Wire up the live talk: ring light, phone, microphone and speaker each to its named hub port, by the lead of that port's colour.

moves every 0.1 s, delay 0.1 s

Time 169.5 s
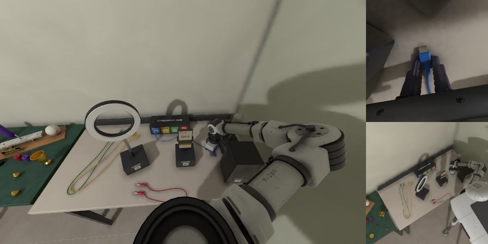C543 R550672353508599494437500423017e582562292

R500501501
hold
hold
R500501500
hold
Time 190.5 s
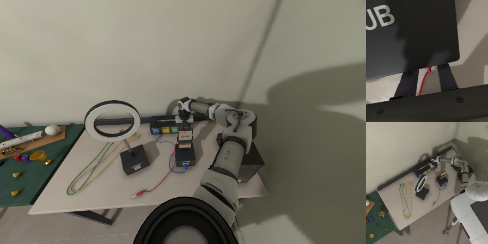C543 R505662392500600496600501506030e555577322

R513483494501494500540
R522480493501491500540e517485486
R529474492501489500540e520482482
R535469490500487500540e523481477
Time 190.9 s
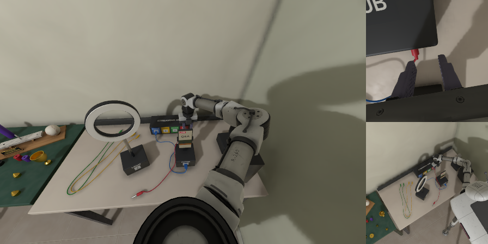C543 R514652389500600499598500519051e562569316

R539466489500485500534e524481474
R541464489500485500500e523482473
R541465489500486501500e521484473
R541465488500486501500e519483472
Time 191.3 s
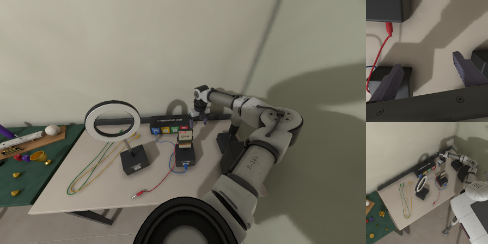C543 R529639385500600499593500537085e570563308

R541465487501486500500e517484473
R540465487501487500500e515485473
R540465486500487500500e513486474
R540465486500487500500e511487475
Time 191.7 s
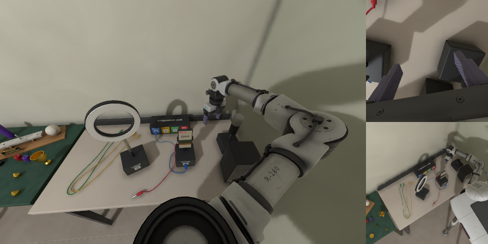C543 R547624379500600501583500555085e578556295

R540464487500487499500e509488477
R539464486500486500500e507489479
R537466486499487500500e505489480
R533473486499489500500e505493483
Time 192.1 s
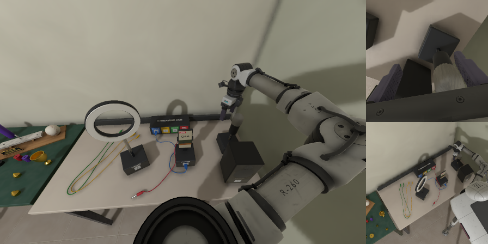C543 R564608373500600501570500571085e582551285

R527481487500492500500e505495485
R520489489500495500500
R513495491
hold
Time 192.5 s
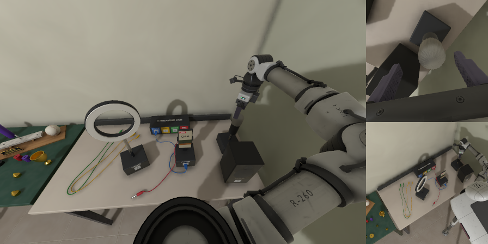C543 R575601368499600501562500578085e584549278

R501500499
hold
hold
R500515501500499500500
R501530502
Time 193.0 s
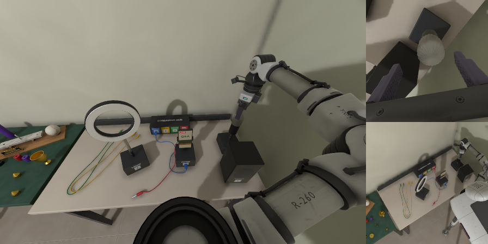C543 R576601367500600501563500578085e585549277

R501537502499499500500e504514503
R501534502499500499500
R500521501
hold
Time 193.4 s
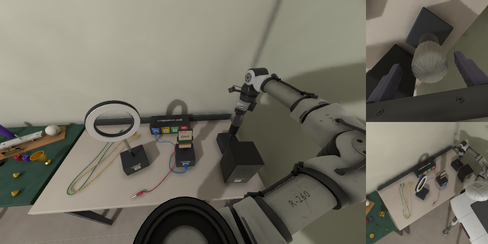C543 R576614368500600500562500579085e586555278

hold
R500500499500500500460
R499500500500500500460
R500500500500500500460
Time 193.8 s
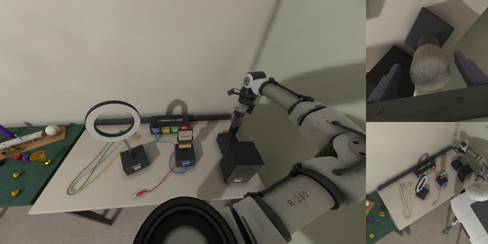C543 R576616368500600500562500579085e587556278

hold
R500500500
R500500500500500500460
R500500500500500500460
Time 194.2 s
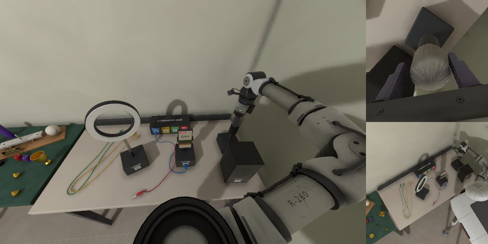C543 R576616369501600500562499579053e586556278

R497500497499499500490
R497500497500500500490
R497500497500500500490
hold
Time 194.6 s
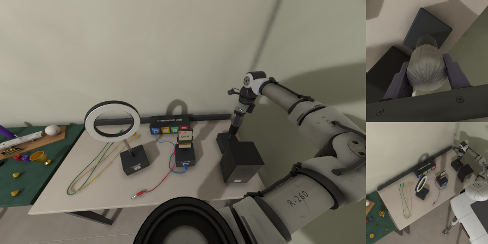C543 R576616369501600500562499578051e586556278

hold
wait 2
R498496498
R498491498
R498486497
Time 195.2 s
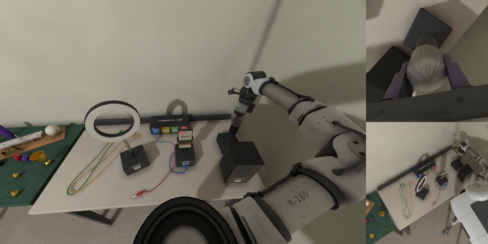C543 R576616369501600500562499578051e586556278

R497482497
R498481498
hold
hold
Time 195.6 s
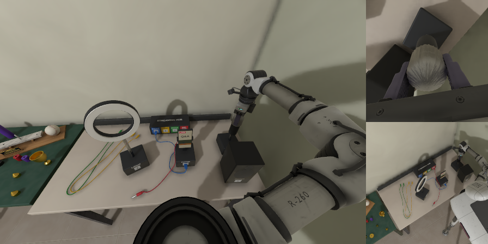C544 R576615367500600498562502579051e586555277

hold
R499485500500502500500
R499484502499505500500
R498484507500508500500e493490508
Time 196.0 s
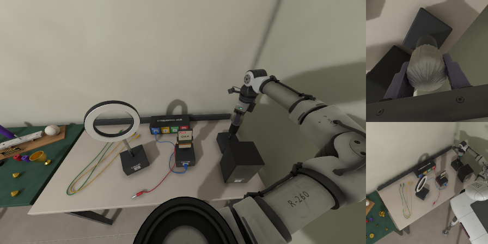C544 R576614368500600499564501577051e586555277

R498475511502512500500
R497475513502514500500
R497481513501515499500
R498489511501515499500
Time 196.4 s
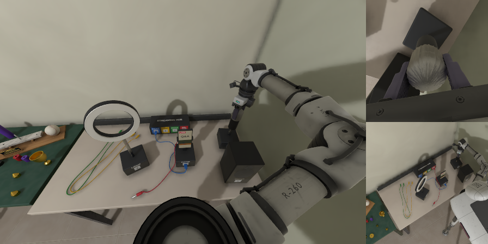C544 R575611374500600499577500564051e583553282

R498490510500513500500
R498489507500509500500
R498489504501506500500e497499506
R499491501e499499502
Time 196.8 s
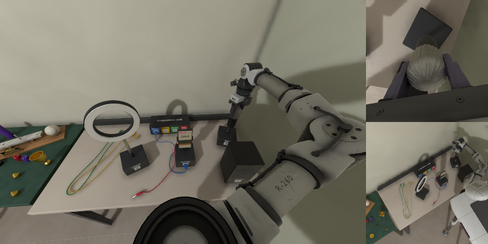C544 R575612378500600499587500550051e581553287

R499493499e499498501
R498494498e499498501
R499494498499500500500e498498501
R499493498e499500501
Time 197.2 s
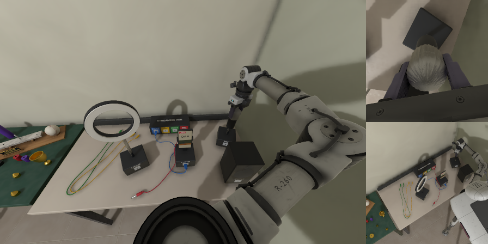C544 R575615378500600499588500548051e581555287

R499492498501500500500e500499499
Re500497499
R499490499e499496500
Re499496499
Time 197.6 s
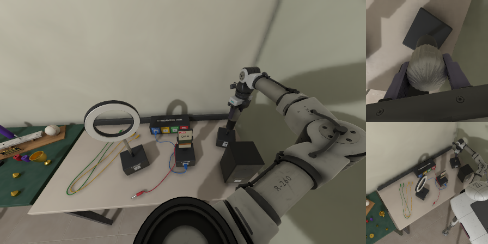C544 R575616378500600499588500548051e582556288

Re499496500
Re499496500
Re498495501
Re499497500
R498493500e499498501
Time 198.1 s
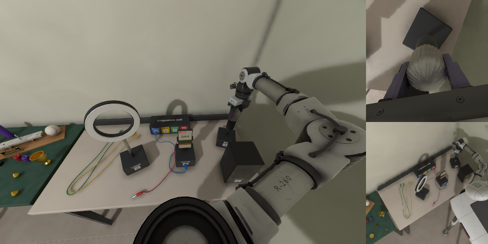C544 R575616378500600499588500548051e582556288

R499505500501500500534e499498502
Re500499499
R499505501
R499505501
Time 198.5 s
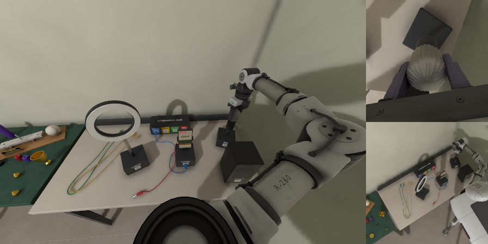C543 R575617379500600500588500548051e582556289

hold
hold
hold
hold
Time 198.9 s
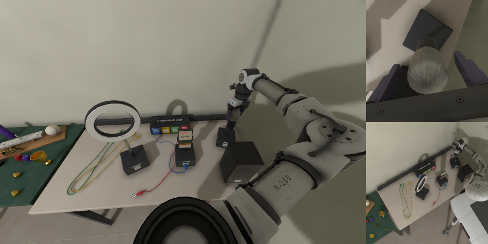C543 R575617379500600500588500548085e582556288

hold
hold
R500485500
R500469500
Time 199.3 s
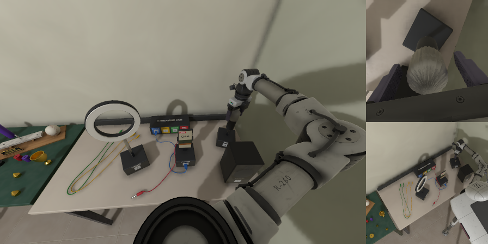C543 R575615379500600500588500548085e582555288

R499461500e493482501
R499464499e493482500
R495474494500498501500e497485494
R490486486501497501460e505493485
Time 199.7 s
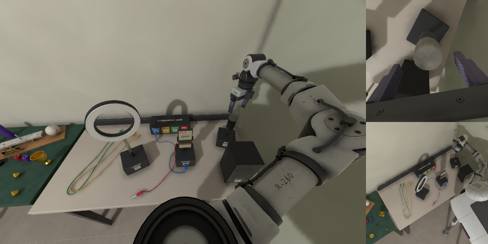C543 R574602378500600500587500549085e580550288

R484494479501496502460e512504480
R478496474501496502460e513506478
R474499470500496501460
R470502467500496501462
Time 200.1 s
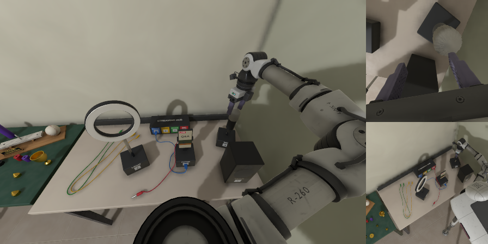C543 R566599369498600502584501554060e583549280

R468504466500496501500
R466506466500495501500
R463509465499495502500e509511483
R461511465499494502500e509515486
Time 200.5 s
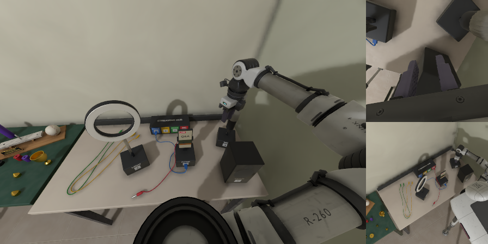C543 R550602352497600502580502560030e588551268

R460513466499493501500e506510489
R459515467499493501500e503505493
R458517468499492501500e502505498
R457519471499491501500e501504503
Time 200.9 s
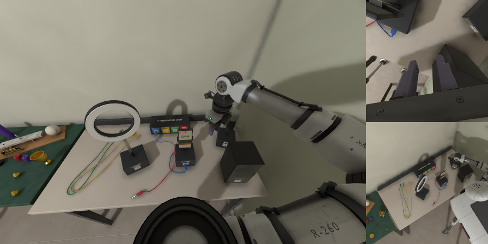C543 R535607339496600501574502567030e590553264

R457522474499490501500e499505511
R456524476499489501500e498506517
R457525479499487501500e497508523
R457527481500486501500e493507529
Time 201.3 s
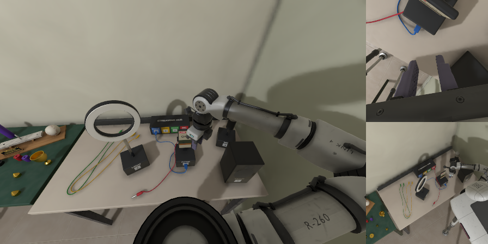C543 R514618327495600499561504579030e589556271

R457529483500485501500
R457529485499484501500
R457530487499483501500
R457531487500483501500e476513547
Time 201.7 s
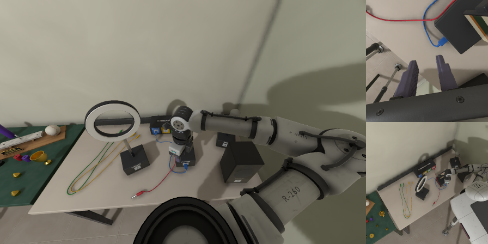C543 R498629321495600497543505590030e585559284

R457531487500481501500e473512547
R458530487501479500500
R458530486501478501500
R458529484501476501500
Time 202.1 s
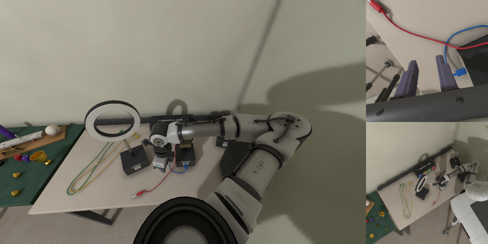C543 R480643315495600496515504599030e573565305

R458527481502474501500
R459526477502474501500e453517537
R461526474502474501500e448517533
R463525473502475501500e448518529
